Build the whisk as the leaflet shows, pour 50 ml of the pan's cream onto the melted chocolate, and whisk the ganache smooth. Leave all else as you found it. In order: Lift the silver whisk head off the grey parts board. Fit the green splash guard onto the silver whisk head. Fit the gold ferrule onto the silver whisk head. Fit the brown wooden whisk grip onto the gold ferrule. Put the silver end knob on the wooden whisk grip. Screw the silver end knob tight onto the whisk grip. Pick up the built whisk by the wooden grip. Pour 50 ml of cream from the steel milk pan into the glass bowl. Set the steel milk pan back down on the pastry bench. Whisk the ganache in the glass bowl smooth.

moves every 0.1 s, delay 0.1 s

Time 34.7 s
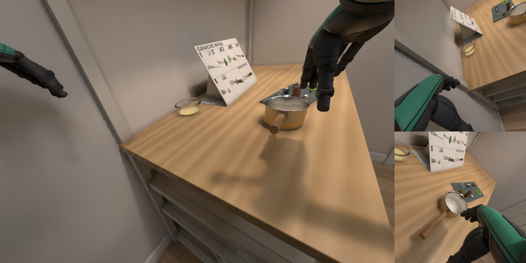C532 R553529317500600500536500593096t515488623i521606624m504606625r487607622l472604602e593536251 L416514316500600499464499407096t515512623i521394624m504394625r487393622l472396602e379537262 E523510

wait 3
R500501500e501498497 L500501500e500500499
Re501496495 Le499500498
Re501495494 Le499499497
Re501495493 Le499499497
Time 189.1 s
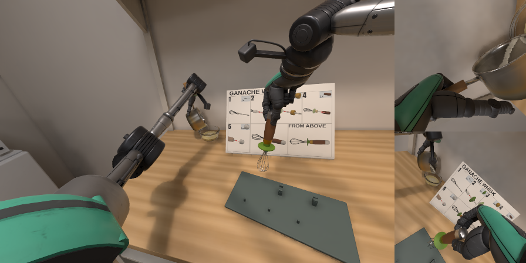C528 R548546342496600499515501599017t515530624i523561625m506562625r490543556l478542551e576509239 L475552440424548544451501413024t592505597i519467577m506464565r491464559l483471566e456552330 E542519

hold
hold
hold
hold
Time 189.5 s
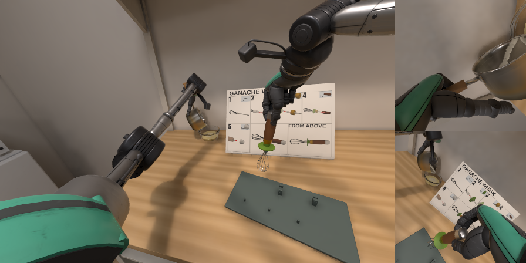C528 R548546342496600499515501599017t515530624i523561625m506562625r490543556l478542551e576509239 L475552440424548544451501413024t592505597i519467577m506464565r491464559l483471566e456552330 E542519

hold
hold
hold
hold
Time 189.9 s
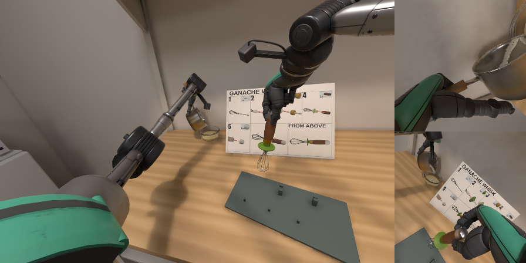C528 R548546342496600499515501599017t515530624i523561625m506562625r490543556l478542551e576509239 L475552440424548544451501413024t592505597i519467577m506464565r491464559l483471566e456552330 E542519

hold
hold
hold
hold
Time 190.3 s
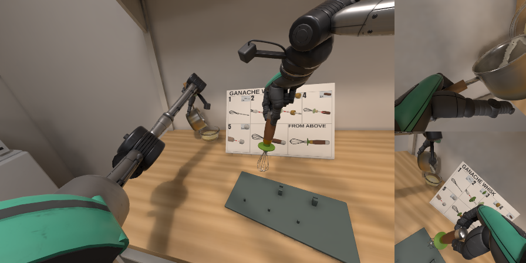C528 R548546342496600499515501599017t515530624i523561625m506562625r490543556l478542551e576509239 L475552440424548544451501413024t592505597i519467577m506464565r491464559l483471566e456552330 E542519

hold
hold
hold
hold
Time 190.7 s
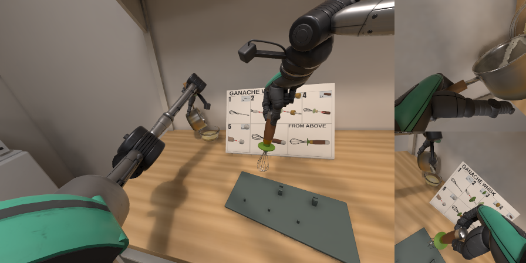C528 R548546342496600499515501599017t515530624i523561625m506562625r490543556l478542551e576509239 L475552440424548544451501413024t592505597i519467577m506464565r491464559l483471566e456552330 E542519

hold
Rt502521493
hold
hold
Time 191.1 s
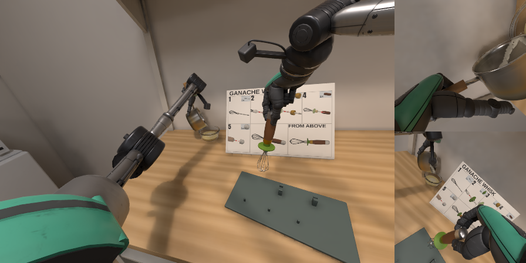C528 R548546342496600499515501599017t515530624i523561625m506562625r490543556l478542551e576509239 L475552440424548544451501413024t592505597i519467577m506464565r491464559l483471566e456552330 E542519

hold
hold
hold
hold
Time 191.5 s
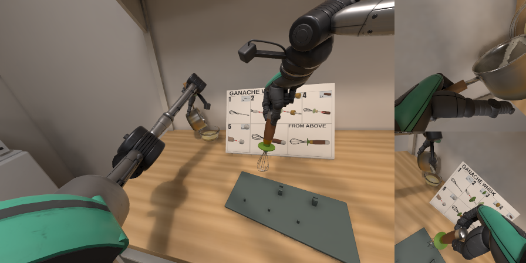C528 R548546342496600499515501599017t515530624i523561625m506562625r490543556l478542551e576509239 L475552440424548544451501413024t592505597i519467577m506464565r491464559l483471566e456552330 E542519

hold
hold
hold
hold
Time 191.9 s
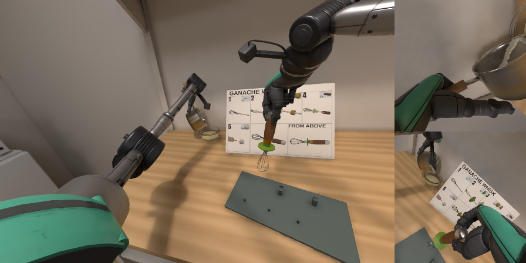C528 R548546342496600499515501599017t515530624i523561625m506562625r490543556l478542551e576509239 L475552440424548544451501413024t592505597i519467577m506464565r491464559l483471566e456552330 E542519

hold
hold
hold
hold
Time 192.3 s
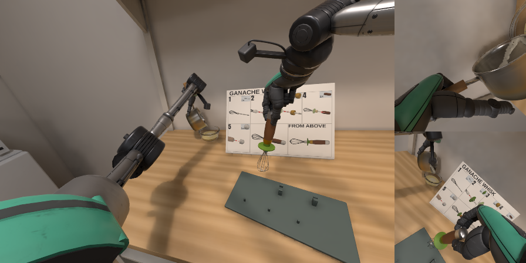C528 R548546342496600499515501599017t515530624i523561625m506562625r490543556l478542551e576509239 L475552440424548544451501413024t592505597i519467577m506464565r491464559l483471566e456552330 E542519

hold
hold
hold
hold
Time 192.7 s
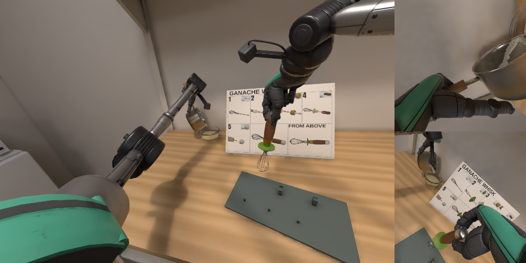C528 R548546342496600499515501599017t515530624i523561625m506562625r490543556l478542551e576509239 L475552440424548544451501413024t592505597i519467577m506464565r491464559l483471566e456552330 E542519

hold
hold
hold
hold
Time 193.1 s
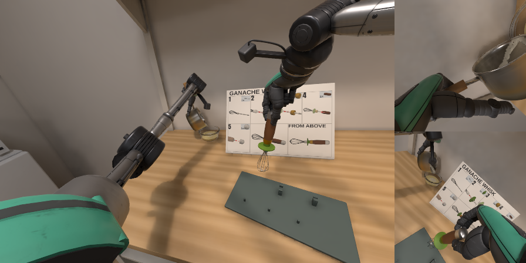C528 R548546342496600499515501599017t515530624i523561625m506562625r490543556l478542551e576509239 L475552440424548544451501413024t592505597i519467577m506464565r491464559l483471566e456552330 E542519

hold
hold
hold
hold
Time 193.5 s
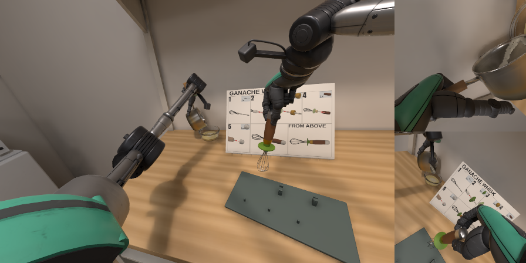C528 R548546342496600499515501599017t515530624i523561625m506562625r490543556l478542551e576509239 L475552440424548544451501413024t592505597i519467577m506464565r491464559l483471566e456552330 E542519

hold
hold
hold
hold
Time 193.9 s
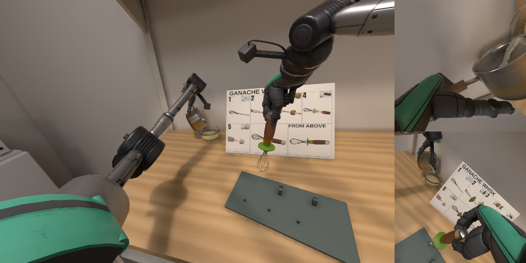C528 R548546342496600499515501599017t515530624i523561625m506562625r490543556l478542551e576509239 L475552440424548544451501413024t592505597i519467577m506464565r491464559l483471566e456552330 E542519

hold
hold
hold
hold
